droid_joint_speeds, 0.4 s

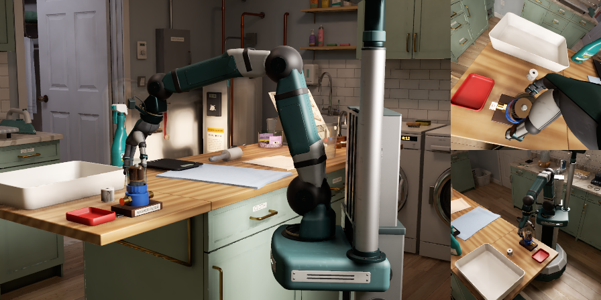R joints 18 6 100 54 38, 538 -118 129, -4 40 -91, 61 -71 -34, 87, tips 15 -4 124, 21 99 125, 4 98 125. Torso joints 479. Base. Camera 187 1521 425, 6 -99 -15, -100 -6 0

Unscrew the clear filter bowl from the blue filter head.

[0.03, 0.29, -0.39, 0.76, 1.50, 0.19, -0.001, 0.015, -0.001, 0.001, -0.022, 0.000, 0.000, -0.020, 0.000, 0.000, 0.000, 0.000, 0.000]
